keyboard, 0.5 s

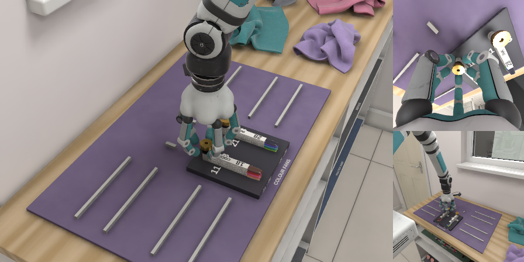R 23 650 688, 0 100 0, 84 0 -55, 37, tips 0 -26 147, 25 -8 146, 15 22 146, -15 22 146, -25 -8 147. Base. Camera 713, 0 67 74, 100 -1 0

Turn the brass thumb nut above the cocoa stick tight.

> x14 thumb 0 9 0 index -6 1 0 middle -4 -7 0 ring 5 -6 0 little 8 3 0
